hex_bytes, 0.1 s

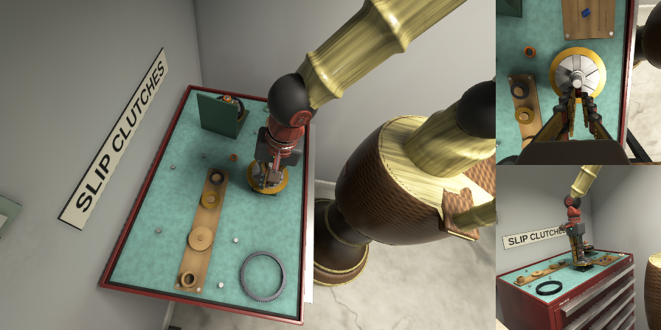R 93 533 279, 1 100 1, 99 0 -17, 11. Camera 609, 7 85 52, 100 -8 0

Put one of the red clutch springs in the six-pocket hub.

8008028098057EB800D6E
